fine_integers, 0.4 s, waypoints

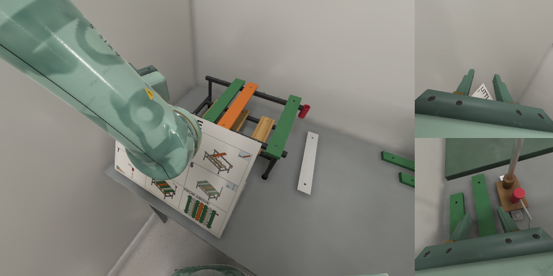R 317 -789 40, -36 -58 -73, -84 54 -1, 58. L 460 164 376, 81 58 1, 58 -81 1, 43. Base. Camera 161 -4 540, 63 -3 -78, -4 -100 0
31685,-78904,3983,11661,-21449,4761,5780,45974,16351,37627,-18573,-6057,-18727,4279,0,0,0

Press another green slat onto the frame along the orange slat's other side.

31799,-78942,1850,11676,-21447,4785,5780,45973,16362,37634,-18571,-6064,-18727,4279,8,1,2
